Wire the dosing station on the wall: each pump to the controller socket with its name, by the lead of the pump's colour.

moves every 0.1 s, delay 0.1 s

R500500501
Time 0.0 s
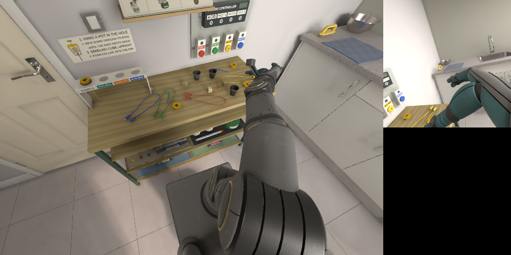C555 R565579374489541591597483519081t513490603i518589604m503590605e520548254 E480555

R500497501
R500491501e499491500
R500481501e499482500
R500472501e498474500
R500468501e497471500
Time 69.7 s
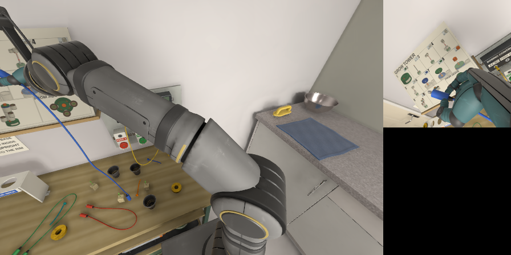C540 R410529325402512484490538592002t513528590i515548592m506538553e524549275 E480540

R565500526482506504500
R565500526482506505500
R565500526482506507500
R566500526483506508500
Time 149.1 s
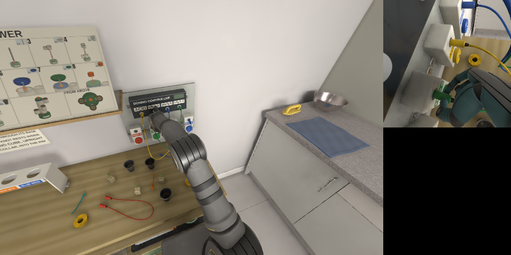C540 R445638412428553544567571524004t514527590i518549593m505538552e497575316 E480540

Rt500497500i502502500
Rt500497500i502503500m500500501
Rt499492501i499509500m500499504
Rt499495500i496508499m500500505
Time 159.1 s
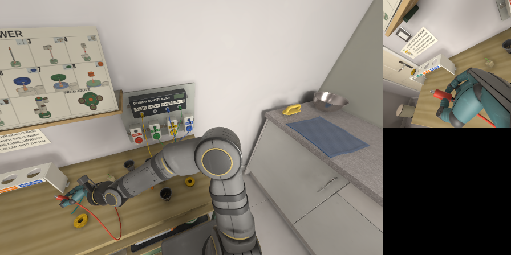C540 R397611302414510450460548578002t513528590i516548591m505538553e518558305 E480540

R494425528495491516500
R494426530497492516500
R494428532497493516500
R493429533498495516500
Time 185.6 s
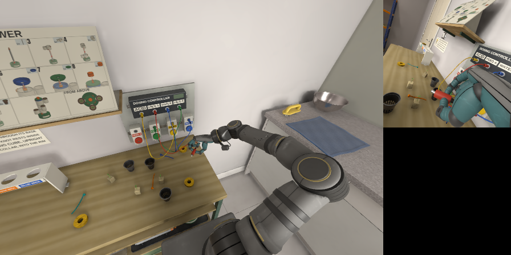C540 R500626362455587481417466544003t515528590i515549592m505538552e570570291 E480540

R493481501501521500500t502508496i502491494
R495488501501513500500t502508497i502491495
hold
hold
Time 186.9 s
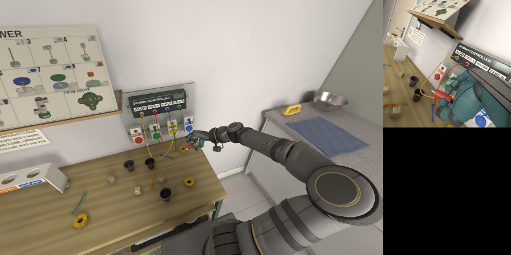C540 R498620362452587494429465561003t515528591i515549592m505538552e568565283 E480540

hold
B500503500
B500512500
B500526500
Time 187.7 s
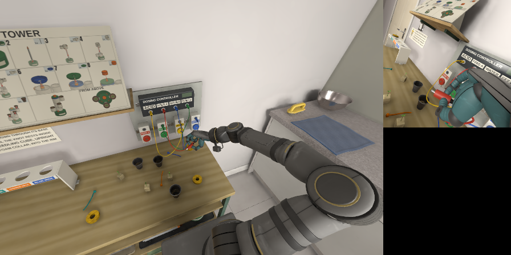C540 R498620362452587494429465561003t515528591i515549592m505538552e565565281 E480540

B499564500
B500562500
B500557500
B500549500
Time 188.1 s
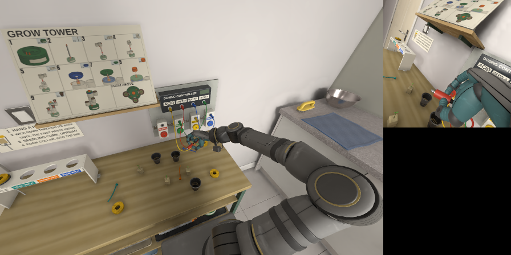C540 R498620363452587495430465562003t515528591i515549592m505538552e566565282 E480540

B500538500
B500525500
B500511500
hold
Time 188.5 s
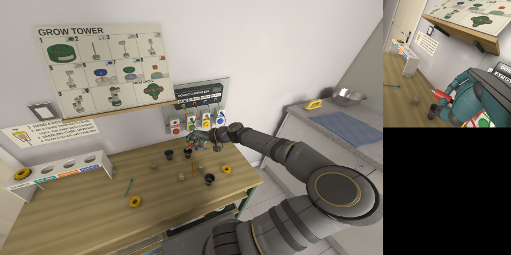C540 R498620363452587495430465562003t515528591i515549592m505538552e569565283 E480540

R502500501
hold
hold
hold
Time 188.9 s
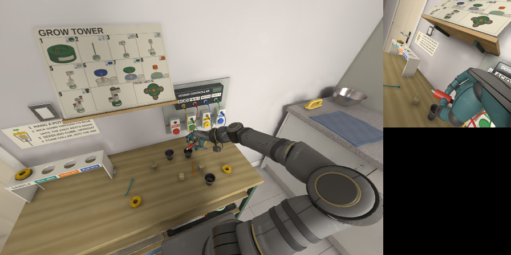C540 R498620363451587494430465562003t515528591i515549592m505538552e568565282 E480540

hold
hold
hold
R496501505499505500500
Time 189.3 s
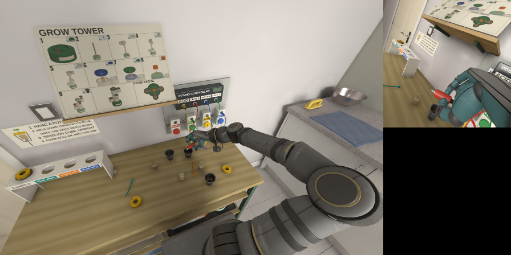C540 R498620363451587494430465562003t515528591i515549592m505538552e568565282 E480540

R492502509498511501500
R486503514497518501500
R483503518496524502500
R481504522495529502500
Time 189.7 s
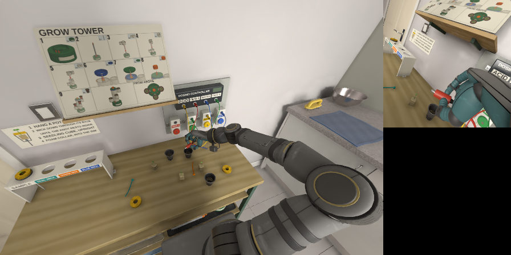C540 R495620365450587498438466570003t515528591i515549592m505538552e566563283 E480540

R481505524495533503500i502488492
R481506525495535504500t501513494i503487491
R482507525496536504500t501515492i502485489
R484507525497537504500t502517491i501484488
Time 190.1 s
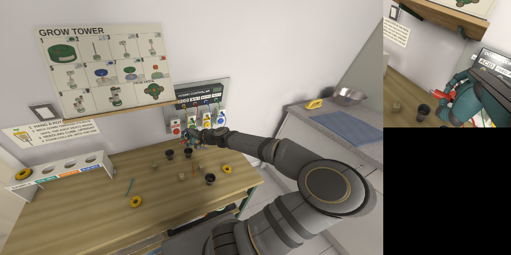C540 R489622373449585511466469589003t515528591i517549592m505538552e561560285 E480540

R486507524497537504500t503518490i503483487
R488507523498537504500e474494524
R489507523499537504500
R491508523499537504500
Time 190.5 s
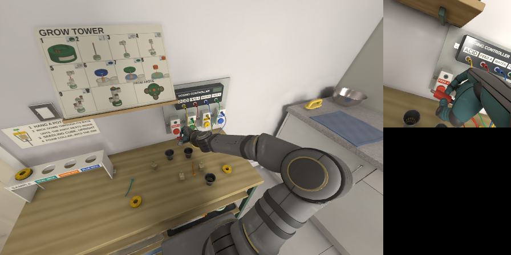C540 R485624381453584527505471596003t515528591i516549592m505538552e553558292 E480540

R492508524500537504500
R494508524501537504500e468508539
R495508524501537504500e471515545
R496510524501537503500e471522548
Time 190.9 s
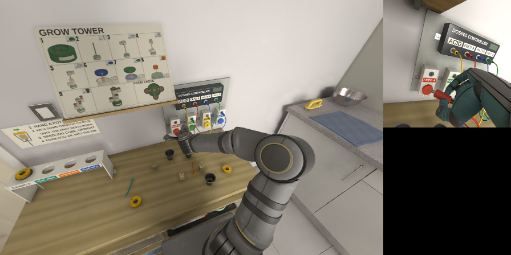C540 R483626389463582544542473586003t515528591i516549592m505538552e543559303 E480540

R497512525501537503500e468528550
R497515527501537502500
R497517530501537501500
R497520534501534501500
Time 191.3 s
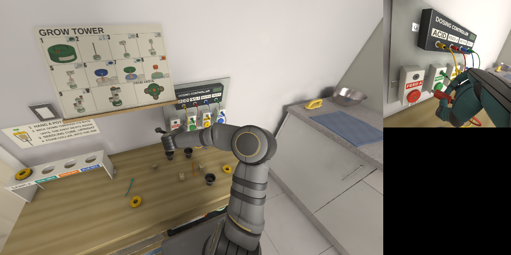C540 R482630398480580556573475563003t515528591i516549592m505538552e533568318 E480540

R496523536501530500500
R496522533501522500500
R495519528501514499500
R497512519
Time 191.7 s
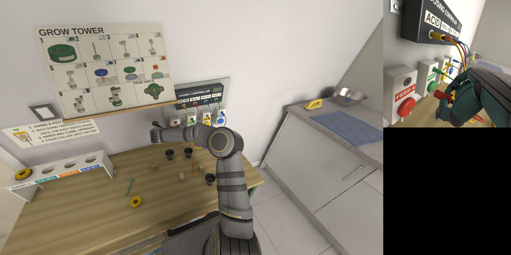C540 R481636408497580560589475537003t515528591i516549592m505538552e521581328 E480540

R498506510501503500500
Rt503516491i503484489
Rt502512494i502488492
Rt502508496i501491494
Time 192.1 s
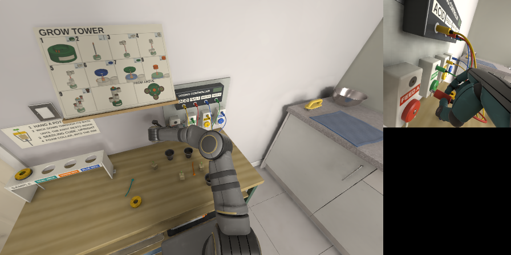C540 R481639412500579561591474533003t515528591i516549592m505538552e518584330 E480540

Ri501491494
hold
hold
hold
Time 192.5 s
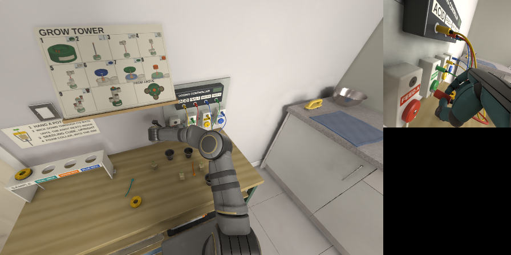C540 R481639412500579561591474533003t516527591i515548592m505538552e518584330 E480540

R501499500
Rt501510496
Ri502490494
hold
Rt501511495i502490493
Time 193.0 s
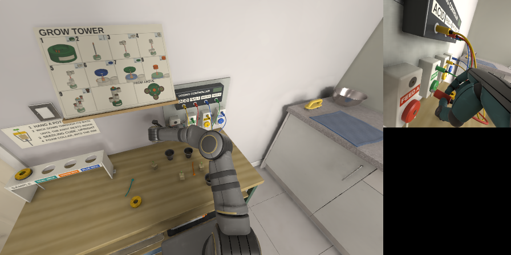C540 R481639412500579561591474533003t516527591i515548592m505538552e519584330 E480540

Ri502489493
Rt502512495
R499499505499500499500i502488492
R497499514496500498500t502513494
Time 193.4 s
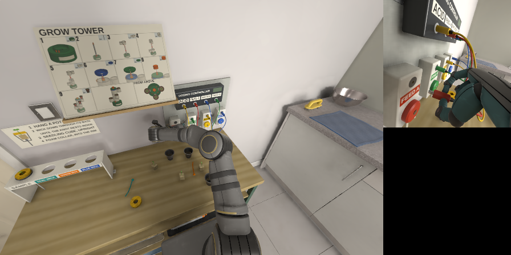C540 R481638412500579561591474533003t515527591i520548592m505538552e518584330 E480540

R494498522494500498500t503513493
R492498526493500497500
R493498523494499498500t502513493
R495498517496499498500t502515492i503487491
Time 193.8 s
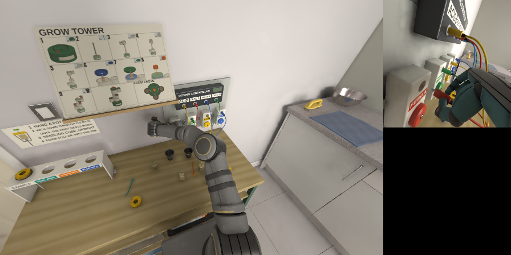C540 R479638419502583555590474535003t516527591i515548592m505538552e513590331 E480540

R497499511t502517491i504485490
R498499507
R498499506
R498500505t502515492i503487491
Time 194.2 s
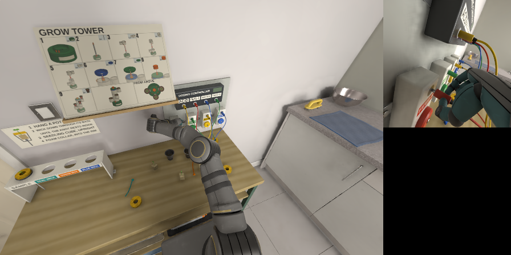C540 R478638422503584554589474536003t515528591i515548592m505538552e510593332 E480540

R499500505t503516491i504485490
Rt504518490i504484488
Ri504483488
hold
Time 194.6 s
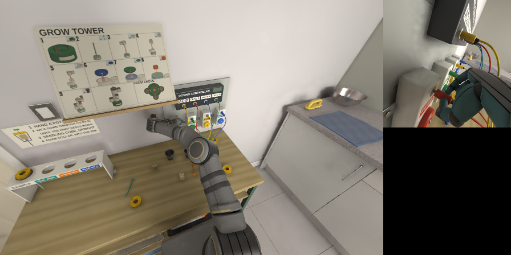C540 R477638423503584554589474536003t515528591i515548592m505538552e509593332 E480540

hold
R500499504t504520488i505482486
R499499506t504521487
R498499508i505481485
R498500510
R498500510
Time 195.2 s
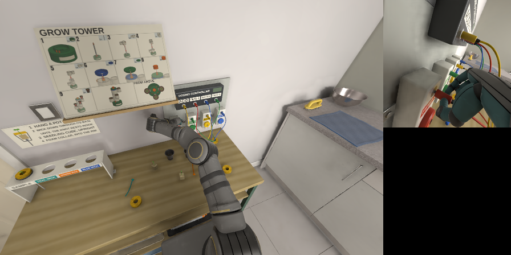C540 R477638424503584554589474536002t515528591i515548592m505538552e508595332 E480540

R498500510
hold
Rt504520487i505481486
R500501505
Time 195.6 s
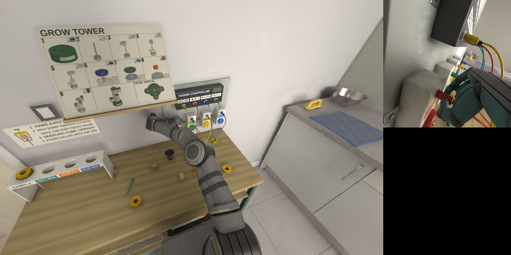C540 R476638425503584554590474536002t513528590i515549592m505538552e506597333 E480540

R502501502
R503501500
R503501498
R503501498
